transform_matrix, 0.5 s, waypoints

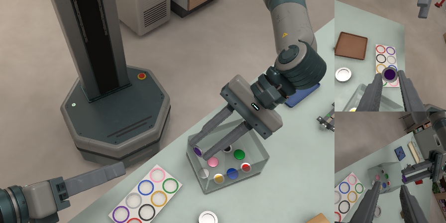R 730 -209 241, -12 88 -46, 50 46 74, 39. L 750 -11 187, -7 -72 -69, -83 -34 44, 31. Camera 992 -230 783, -50 28 -82, 49 87 -1
right matrix: -0.861 0.495 -0.116 0.730 0.143 0.455 0.879 -0.209 0.488 0.740 -0.463 0.241; gripper: 0.039
left matrix: 0.554 -0.829 -0.075 0.750 -0.607 -0.340 -0.718 -0.011 0.571 0.443 -0.692 0.187; gripper: 0.031

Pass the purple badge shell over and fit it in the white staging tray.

right matrix: -0.776 0.630 -0.022 0.753 0.056 0.104 0.993 -0.189 0.628 0.769 -0.116 0.236
left matrix: 0.620 -0.782 -0.057 0.755 -0.298 -0.168 -0.940 -0.063 0.725 0.600 -0.337 0.210; gripper: 0.029
